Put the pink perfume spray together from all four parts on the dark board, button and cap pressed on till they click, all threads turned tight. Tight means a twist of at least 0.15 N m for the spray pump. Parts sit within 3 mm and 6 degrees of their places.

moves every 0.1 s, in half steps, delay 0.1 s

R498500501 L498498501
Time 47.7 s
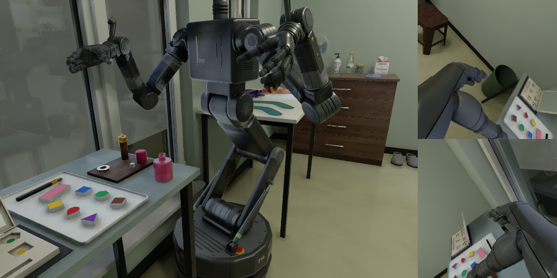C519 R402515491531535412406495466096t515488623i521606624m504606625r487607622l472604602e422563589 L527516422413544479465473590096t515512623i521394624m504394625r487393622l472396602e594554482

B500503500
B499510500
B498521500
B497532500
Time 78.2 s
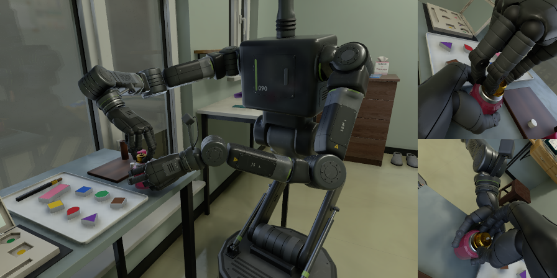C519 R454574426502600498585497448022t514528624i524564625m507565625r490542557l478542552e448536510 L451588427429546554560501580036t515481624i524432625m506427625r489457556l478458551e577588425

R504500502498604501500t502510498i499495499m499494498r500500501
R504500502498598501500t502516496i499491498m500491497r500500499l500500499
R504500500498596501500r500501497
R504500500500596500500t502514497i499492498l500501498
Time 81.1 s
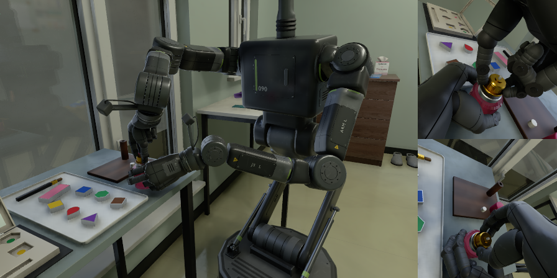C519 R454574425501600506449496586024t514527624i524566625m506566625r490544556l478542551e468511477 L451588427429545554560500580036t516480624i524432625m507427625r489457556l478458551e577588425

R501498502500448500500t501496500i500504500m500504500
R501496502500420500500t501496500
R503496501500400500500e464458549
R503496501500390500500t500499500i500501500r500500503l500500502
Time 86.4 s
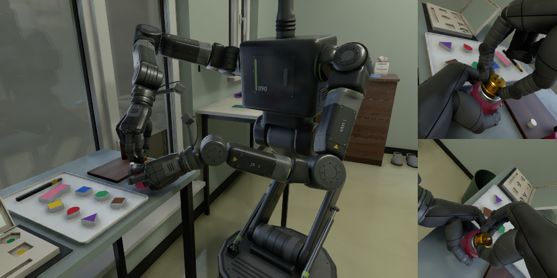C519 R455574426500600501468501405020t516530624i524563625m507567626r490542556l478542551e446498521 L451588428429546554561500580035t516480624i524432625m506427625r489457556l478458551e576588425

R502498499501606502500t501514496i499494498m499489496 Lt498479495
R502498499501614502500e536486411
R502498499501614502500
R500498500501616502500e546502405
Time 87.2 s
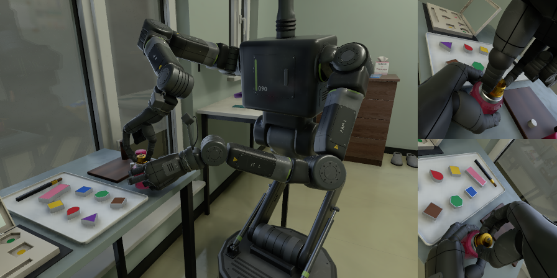C519 R454574425501600501402501521020t516530624i524562624m506566626r490543556l478542551e459498491 L451588427429546554561500580036t515481624i524432625m506427625r489457556l478458551e576588425

R501496502501604502500t501518494i498493498
R501496502501584502500t501520493i498492498m500486494e533532458 Lt500478495
R501496502500562500500t501521493
R502496503500532500500i499491498m500485494
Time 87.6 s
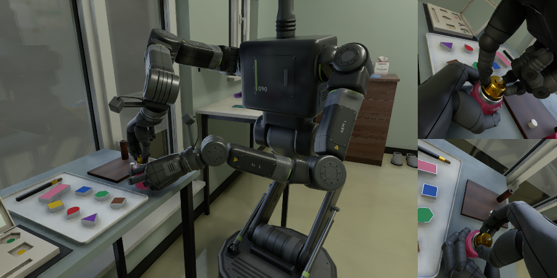C519 R454574425501600501438499579019t516530624i523562625m506566626r490543556l478542551e466505480 L451588427429546554560501580036t515481624i524433625m506427625r489457556l478458551e577588425

Rt500514496i499495498m500489495
Lt501477495
Ri499496499m500490496
Rt501514496m500489496
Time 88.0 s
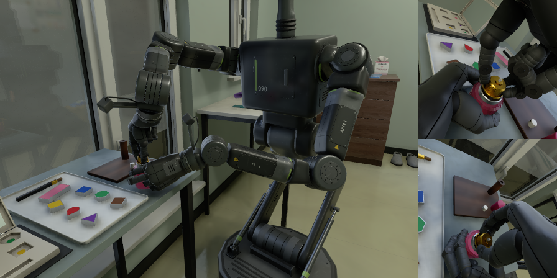C519 R454574425501600502450499587020t515530624i524562625m506566626r490543556l478542551e468507478 L451588427429546554560501580036t515481624i524433625m506427625r489457556l478458551e577588425

Rt500507498i500498499m500495498
Rt500499500i500500499m499500500
Ri500501500m500501500
R501498502500496500500t500499500i500502500m500502500
R501498502500482500500t500498500i500502500m500503500
R501498502500464500500t500497500i499503500m500504500
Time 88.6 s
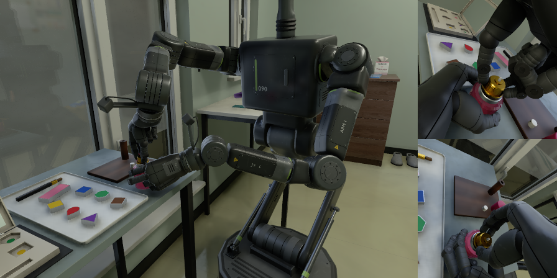C519 R454574425501600502449499586024t516527624i524565625m506567626r490543556l478542551e468507478 L451588427429545554560501580036t515481624i524433625m506427625r489457556l478458551e577588425

R501496502497438499500t500496500i499504500
R500498500497414499500i500502500e472462539
R501496502499396498500i500502500r500499502l500500502
R501498502500388500500i500502500r500498506l501498505
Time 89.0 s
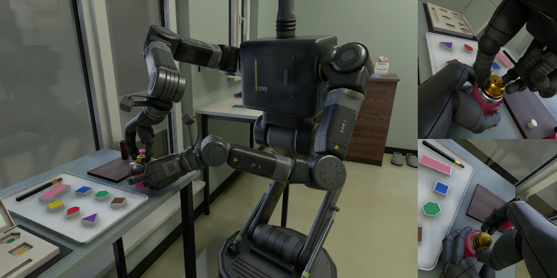C519 R454574425501600501416500554031t515524624i524568625m506571626r490543556l478542551e464502483 L451588427429545554560500580036t515481624i524432625m506427625r489457556l478458551e577588425

R501496502499386498500r500498504l501497505e454468577
R503498501499386498500r500497504l500499504
R504496502499386498500r500498503l500500502e456488587
R504498502499386498500r500499503l500500502
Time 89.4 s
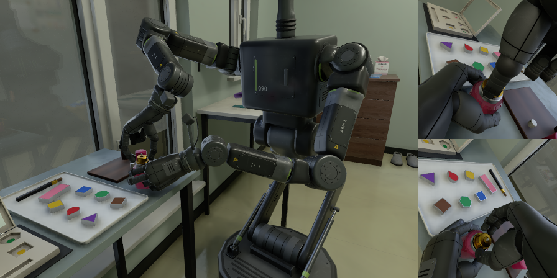C519 R454574425501600502402501480032t515523624i523570625m506571626r490540561l478540556e455496497 L451588427429545554560500580036t515481624i524432625m506427625r489457556l478458551e577588425

R501498502499386498500r500500502e460504594
R501498502499386498500r500500502l500500502
R501498502499394498500r500500502e479506568
R499500503499410498500l500500501e488502545
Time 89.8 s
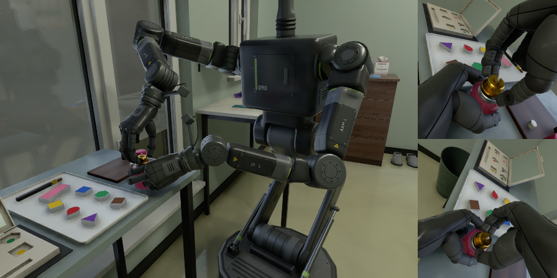C519 R455574426500600502444502417032t515523624i523570625m506571626r490539564l478540558e448496515 L451587427429545554560500580036t515481624i524432625m506427625r489457556l478458551e577587425

R499496498499424498500r500501501 Lt501479495i499506498
R499496498497430499500r500501501l501499501
R501498497497430499500e480564524
R500498500499430498500e478592521 Lt501475494i499508498m500515495
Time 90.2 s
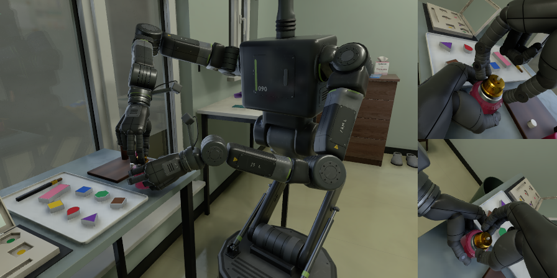C519 R455574426500600501494501400032t515523624i523570625m506571626r490540566l479539559e446498522 L451587427429546554560500580036t516481624i524432625m506427625r489457556l478458551e576588425

R501498502499430498500e484598508 Lt501473493i498509498m500516495
R501498502500424500500 Lm499517494
R501498502500416500500
R503498501500406500500 Lt500474493m499516495
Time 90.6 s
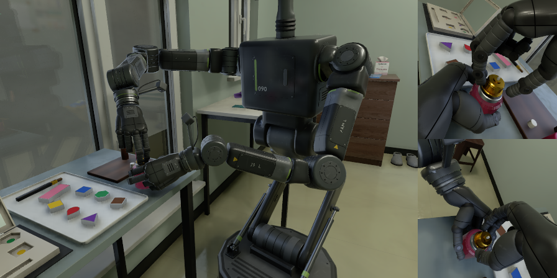C519 R454574426501600502541501409032t515523624i523570625m506571626r490540566l479539560e442514524 L451587427429546554560500580035t516480624i523432625m506427625r489457556l478458551e576588425

R503500501499396498500 Lt500475494i499508498
R503498498497388499500e532522397 Lt500476494m500515495
R503498498497386499500 Lt500477494i499507498
R504496500500398500500 L503498501t499478495m499514496
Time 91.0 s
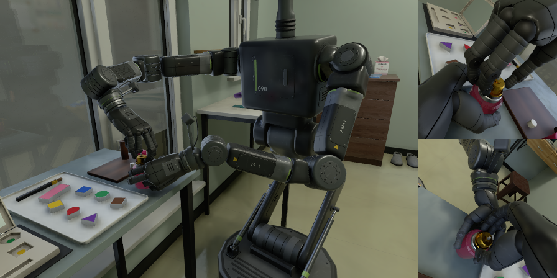C519 R454574426501600501590499457032t515523624i523570625m506571626r490540566l479539560e446522510 L451587427429546554560500580035t516480624i523432625m507427625r489457556l478458551e576588425

R504498502501420502500 Lt499479496i499506499m499513496
R501498502501446502500
R501498502501472502500 Lt499479495
hold
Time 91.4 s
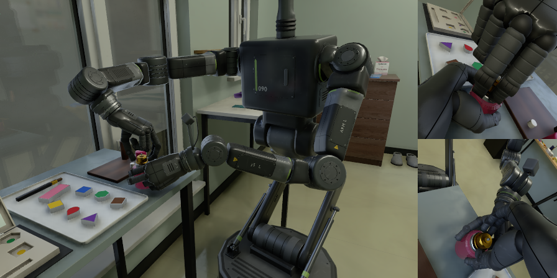C519 R454574426502600501600498505032t515523624i523570625m506571626r490540566l479539560e454523492 L451587427429546554560500580036t516481624i523432625m506427625r489457556l478458551e576588425

Lt499480496i499505499
hold
Rt500502500m500497499
Rt500504500i500497500m500494499
hold
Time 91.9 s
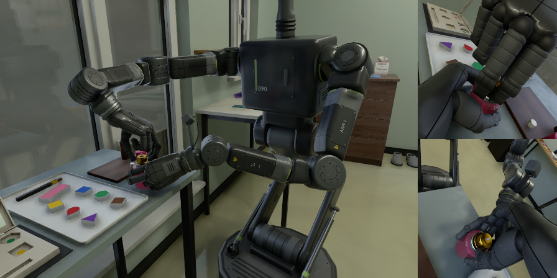C519 R454574426501600501600499507031t516524624i523570625m506570625r490540566l479539560e456523491 L451587427429546554560500580036t516481624i523432625m506427625r489457556l478458551e576588425

R500498500498502501500t499504500m500495500
R500498500498504501500t499504500i500497500
R501498502500510500500t499499500m500501500
R503498501500518500500t500498500i500497501
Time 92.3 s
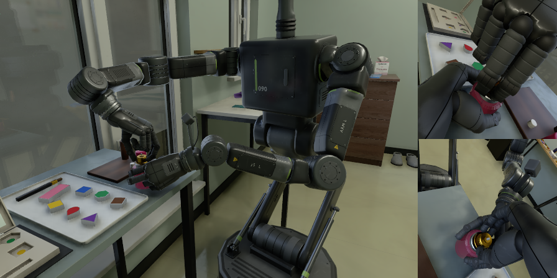C519 R454574426501600501600499505024t515528624i523566625m506566626r490540566l479539560e455523491 L451587427429546554560500580036t516481624i523432625m506427625r489457556l478458551e576588425

R503498501501532502500t501512497i500497499m500493497r500500499l500500499e480496532
R501498502501546502500t502525492i499491497m499487495r500500497l500500497
R501496502501570502500t503527490i498490496m499486495
R501498502500592500500t503525491m499485494r500500497e456494599
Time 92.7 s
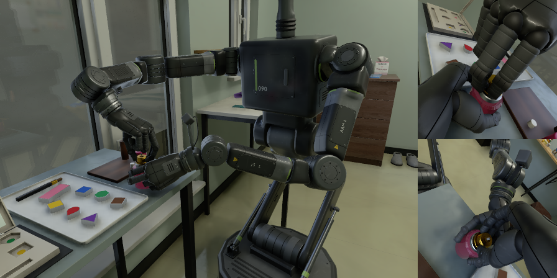C519 R454574426500600502598500481020t515530624i524564624m506566625r490540564l479539558e452522497 L451587427429546554560500580036t516481624i523432625m506427625r489457556l478458551e576588425

R501498502499606503500t503527490i498489497m499483493r500500497l501501498
R501498502499610503500t504529489i499488496m499481492r500500497l501501498
R503498501499604503500t504530488i499487496r500500497l501501498e479464579
R503498501498594501500t503526489i499489496m500482492r500500497l500500498e489446561
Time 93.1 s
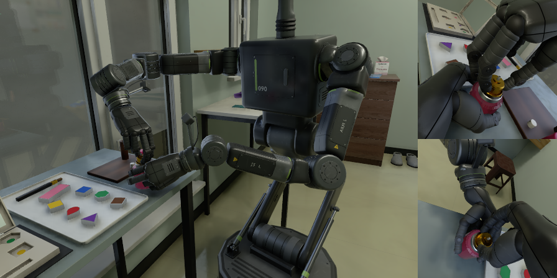C519 R454574426500600502563501423019t515531624i523564625m505566625r490540561l479540555e444520516 L451587427429546554560500580036t516481624i523432625m506427625r489457556l478458551e577588425

R503498501498586501500t502522492i498491497m501485494l500500498
R503498501500580500500t501517494i499494498m501488495r500501497l500500498
R503498501500578500500t501513496i499496499m500489496l500501498
R503498501503576501500t501512497
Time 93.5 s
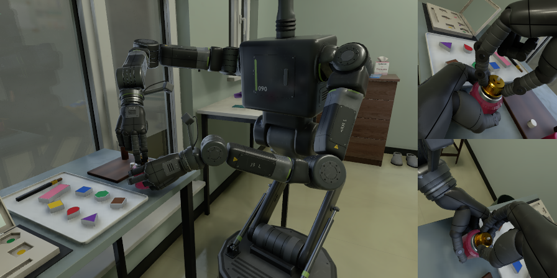C519 R454574426501600501511501401020t515531624i524564625m507567626r491540558l479540553e443510525 L451587427429546554561500580036t516481624i523432625m506427625r489457556l478458551e576588425

R504498500503580501500t501510497i499497499m499490496r499501499l500501498e505484482
R502498499503586501500
R502498499501594502500t502512497m500489496r499501499
R502498499501604502500t502517494i499495498m500487495r500502499e520486431
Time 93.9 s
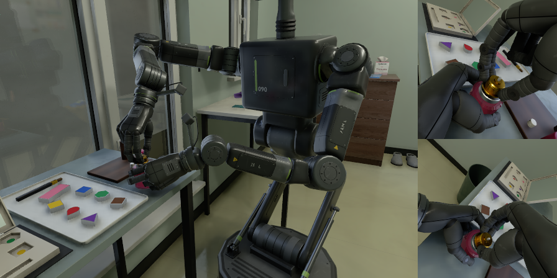C519 R454574426501600502458502409021t514529624i523564625m506566625r490541557l478541551e444505522 L451588428429546554561501580036t515481624i523432625m506427625r489457556l478458551e576588425

R503498498501612502500t502518494i499494498 Lt498480495m500512496
R503498498501614502500t502521493i499493498m499486494e534492405
R502498499501614502500t503525491i499491497m499483493
R502498499501614502500t503527490i499490497m499482492e542506409 Lt498479495i500506498m500513496
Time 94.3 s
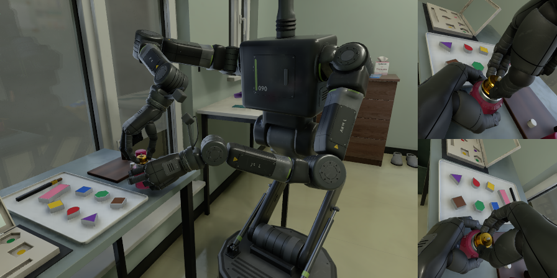C519 R455574426500600501408501462020t515530624i523564624m506566625r490543556l478541551e448503508 L451588428429546554560500580036t515481624i523432625m506427625r489457556l478458551e576588425

R500498500500616500500t503524491m499483493 Lt499477495i500507498m499514496
R502498499501616502500t502518494i499494498m499486494
R501498502503612501500t503519494i499495499m499485494e549526424 Lt499476494i499507498m499514495
R503498501503610501500t503517495i499496499m500487495
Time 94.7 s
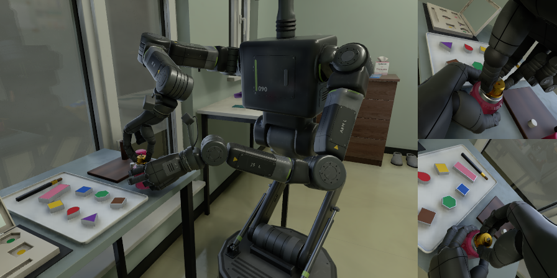C519 R454574425500600501407500537020t514530624i524563624m506566625r490543556l478541551e457507491 L451588427429546554560500580036t515481624i524433625m506427625r489457556l478458551e576588425

R502498503500596500500t503519494i499495499m500486495e542516447 Lt499479495i499505499m500513496
R502498503500576500500t502520493i499494498m499485494e536504460 Lt498481496i499504499m500512496
R501496502498548501500t502522493i499493498 Lt499482496i499503499m500511496
R500498500498524501500t501514496i499497499m499488495 Lt499479495i499504499m499512496
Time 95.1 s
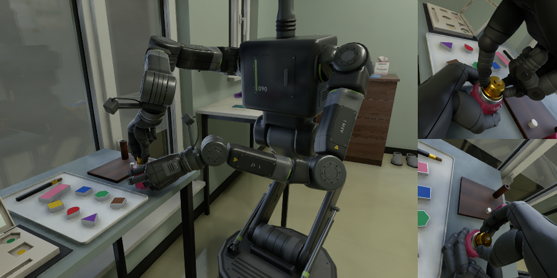C519 R454574425501600502445499583020t515530624i524563625m506566626r490543556l478541551e465510480 L451588427429546554560500580036t515481624i524433625m507427625r489457556l478458551e577588425

R501498502t501513496 Lt500477495i499506499m499513496
Lt500474493i499507498m499515495
Lt500473493i499508498
Lt500474493i499507498
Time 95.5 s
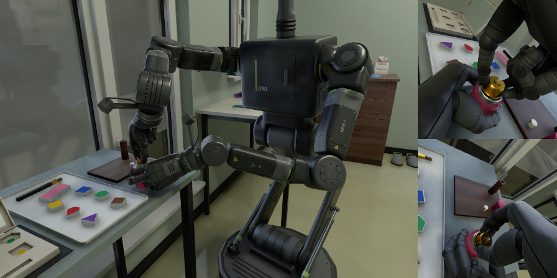C519 R454574425500600501450499587021t515529624i523564625m506566625r490543556l478541551e466510478 L451588427429546554560500580036t515481624i524433625m506427625r489457556l478458551e577588425

R501498502500500500500t501515496 Lt500475494
Rt501508498i500498500m500494498
Rt500500499i500500501m500499500 Lt500477495i499506499m499514496
R503498501500498500500t500499500i500501500m500501500
Rt500498500i500502500m500502500 Lt500479495i499505499m500513496
R503498501499486498500t500498500i500502499m500503500 Lt500483497i499503499m500511497
R501496502499468498500t500497500i500503500m500504500 Lt499488498i499501499m500509497
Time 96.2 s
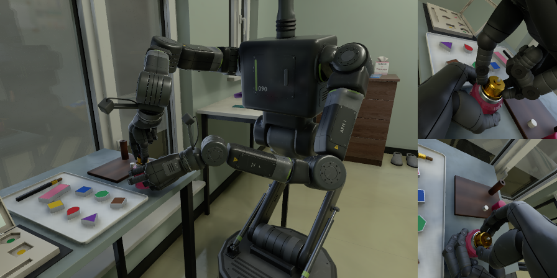C519 R454575425500600502449499586024t515527624i524566625m506567626r490543556l478541551e467510478 L451588427429545554560500580036t515481624i524433625m507427625r489457556l478458551e577588425

R501496502499440498500t500497500i500503500e479472527
R501498502498416501500t500497500r500499502l500499501 Lt499486497
R501498502498398501500r500497503l500498505 Lt499482497i500504500m499511497
R501498502499390498500i500501500r500499505l500499504e458466564 Lt500480496i500506499m499512496
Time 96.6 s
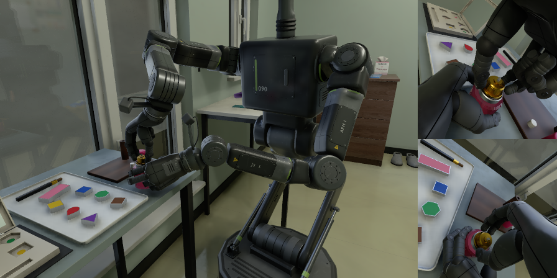C519 R454575425500600501417500556031t515524624i524569625m506571626r490542557l478541551e463505483 L451588427429545554560500580037t515481624i523432625m507427625r489457556l478458551e577588425

R501496502499386498500i500501500r500499503l500499503 Lt500479495m499513496
R502496503499386498500r500500502l501499504
R502498503499386498500r500501504l501499504e455486590 Lt500480496i499505499m500512496
R502498503499386498500r500500504l501500504 Lt499481496i499504499
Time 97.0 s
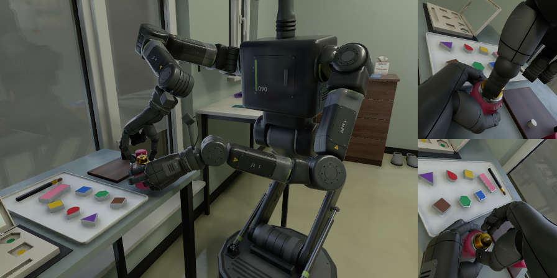C519 R454574425501600501402501482032t515523624i524570625m506571626r490541561l478539556e454500498 L451588427429545554560500580036t515481624i524432625m506427625r489457556l478458551e576588425

R503498501499384498500l500500502e463498595 Lt499482496
R501498502499386498500l500500501
R501498502499394498500r500499501e478506571 Lm499511496
R500496500499410498500r500499501e488500548
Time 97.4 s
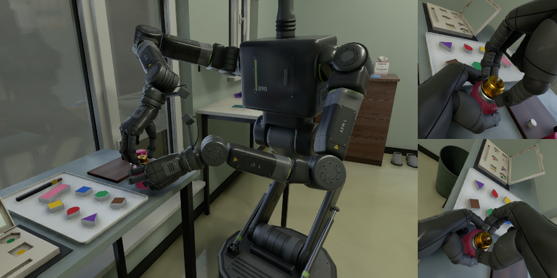C519 R455575426501600502443502418032t515523624i524570625m506571626r490541564l478539559e447499515 L451588428429546554560500580036t515481624i524432625m507427625r489457556l478458551e576588425

R500496500499422498500
R500498500497428499500r500500501
R500498500497430499500
R499498498497430499500e486564511 Lt499481496i499505499m500512496
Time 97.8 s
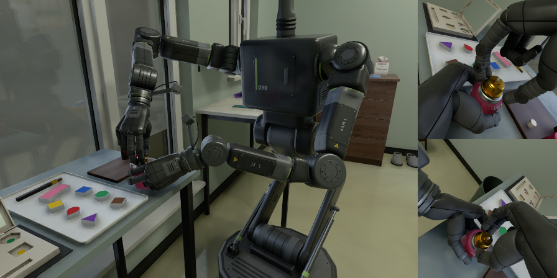C519 R455574426501600501493501400032t515523624i524570625m506571626r490540566l479539559e445501523 L451588427429545554560500580036t515481624i524432625m506427625r489457556l478458551e577587425

R502498499500430500500e488580503
R503500501500424500500
R503496501500416500500 Lt500479495m499513496
R503498501500408500500 Lt499481496m499512496
